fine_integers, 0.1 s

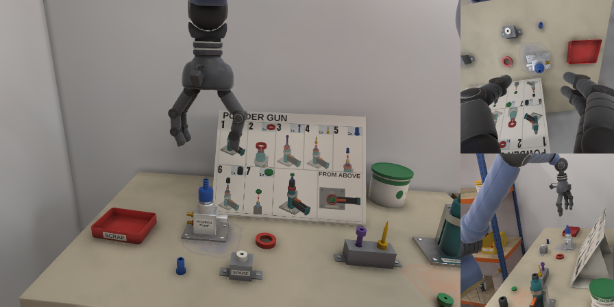R 603 -513 254, 0 -1 -100, 99 16 0, 98, tips 0 -61 177, 15 59 178, -15 59 178. Base. Camera 261 76 468, 41 -84 -35, -90 -44 3
60256,-51281,25378,20342,23879,-84,9838,0,-6144,17715,1517,5944,17843,-1517,5943,17842,0,0,0

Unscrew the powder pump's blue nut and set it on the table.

60412,-51636,23604,22154,22209,46,9897,0,-6188,17712,1517,5958,17838,-1517,5958,17838,-10,12,5
